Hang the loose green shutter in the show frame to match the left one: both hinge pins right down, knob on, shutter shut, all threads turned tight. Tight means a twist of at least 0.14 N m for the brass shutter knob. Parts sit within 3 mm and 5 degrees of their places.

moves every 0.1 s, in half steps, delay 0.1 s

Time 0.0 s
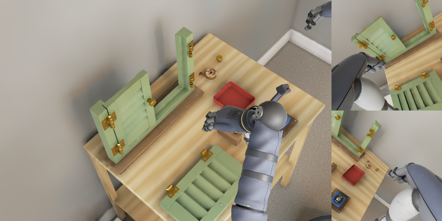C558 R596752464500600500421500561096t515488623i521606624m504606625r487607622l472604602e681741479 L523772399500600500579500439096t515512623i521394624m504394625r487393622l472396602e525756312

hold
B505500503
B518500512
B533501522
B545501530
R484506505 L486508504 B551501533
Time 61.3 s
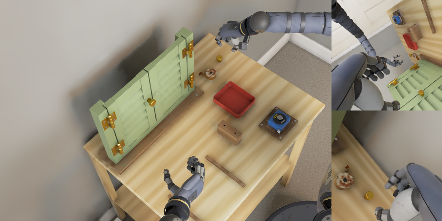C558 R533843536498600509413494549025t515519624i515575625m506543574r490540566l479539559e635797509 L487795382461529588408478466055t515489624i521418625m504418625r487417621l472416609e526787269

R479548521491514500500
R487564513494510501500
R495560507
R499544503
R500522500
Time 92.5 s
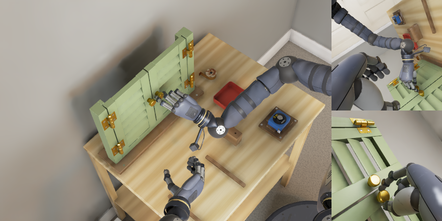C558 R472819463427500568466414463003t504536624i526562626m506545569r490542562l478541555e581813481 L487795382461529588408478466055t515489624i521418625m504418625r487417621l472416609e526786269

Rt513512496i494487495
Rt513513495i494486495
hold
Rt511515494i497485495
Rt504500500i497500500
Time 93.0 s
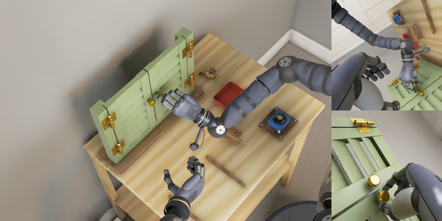C558 R472819463427500568466414463009t513531624i517565625m506545569r490542562l478541555e581813481 L487795382461529588408478466055t515489624i521418625m504418625r487417621l472416609e526786269

Rt502497500i498503500
Rt500495500i499505500
Rt498496499i502503499
Rt493499500i508501500
Rt487504500i513497500
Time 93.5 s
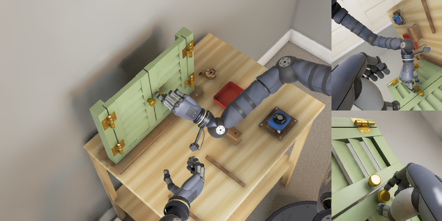C558 R472819463427500568466414463016t514526624i516570625m506545569r490542562l478541555e581813481 L487795382461529588408478466055t515489624i521418625m504418625r487417621l472416609e526786269

Rt486507500i514494500
Rt491508499i508492499
Rt501511499i500490498
R500500500t509514498i494486497
Rt512515498i493485496
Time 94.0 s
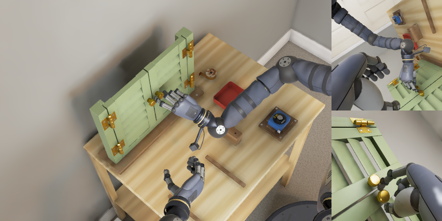C558 R472819463427500568466414463002t501537624i530561624m506545569r490542562l478541555e581813481 L487795382461529588408478466055t515489624i521418625m504418625r487417621l472416609e526786269

Rt512509499i494489497
hold
Rt513509498i494489496
Rt513510496i494489495
Rt513511496i493488495
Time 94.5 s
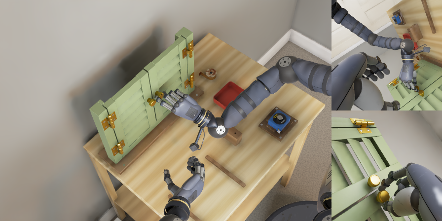C558 R472819462426500568466414463004t505535624i526562626m506545569r490542562l478541555e581813481 L487795382461529588408478466055t515489624i521418625m504418625r487417621l472416609e526786269

Rt513513495
Rt512514495i495486495
Ri497486495
Rt509516494i498485495
Rt503499500i498502500
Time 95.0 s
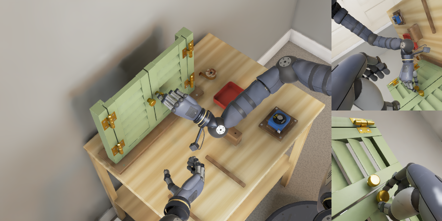C558 R472819463427500568466414463009t514531624i517565625m506545569r490542562l478541555e581813481 L487795382461529588408478466055t515489624i521418625m504418625r487417621l472416609e526786269

Rt501495500i499505500
Rt499495500i500505500
Rt495497500i505502500
Rt489502500i511498500
Rt485506500i514494500
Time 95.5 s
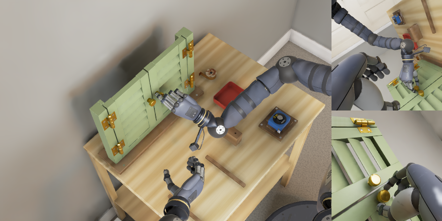C558 R472819463427500568466414463016t513526624i518570625m506545569r490542562l478541555e581813481 L487795382461529588408478466055t515489624i521418625m504418625r487417621l472416609e526786269

Rt488508500i511493500
Rt497509499i504492499
Rt506513498i496488497
Rt512515497i493485495
Rt512509499i493488497
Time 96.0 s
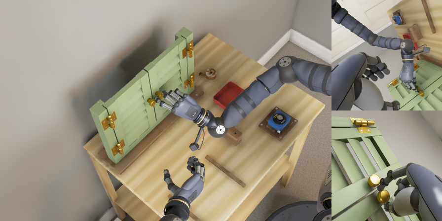C558 R472819463427500568466414463000t502537624i529560625m506545569r490542562l478541555e581813481 L487795382461529588408478466055t515489624i521418625m504418625r487417621l472416609e526786269

Rt512508499i494489497
Rt512509498i494489496
Rt512510497i494489495
Rt513511496i494488495
Ri494487495
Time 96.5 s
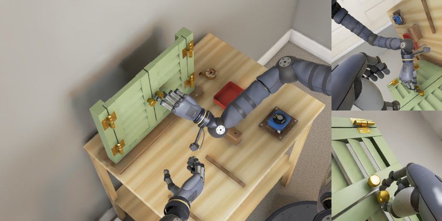C558 R472819463426500568466414463005t505534624i524563626m506545569r490542562l478541555e581813481 L487795382461529588408478466055t515489624i521418625m504418625r487417621l472416609e526786269

Rt513513495i495486495
Rt511515495i496486495
Rt510516494
Rt503499500i497501500
Rt502496500i499504500
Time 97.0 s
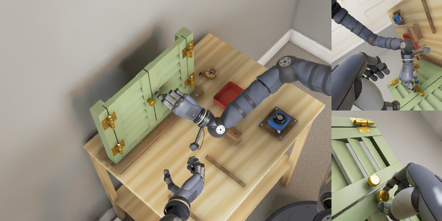C558 R472819463427500568466414463009t515531624i516565625m506545569r490542562l478541555e581813481 L487795382461529588408478466055t515489624i521418625m504418625r487417621l472416609e526786269

Rt501495500i499505500
Rt497497500i503503500
Rt491500500i509500500
Rt486504500i513496500
Rt486507499i513493499
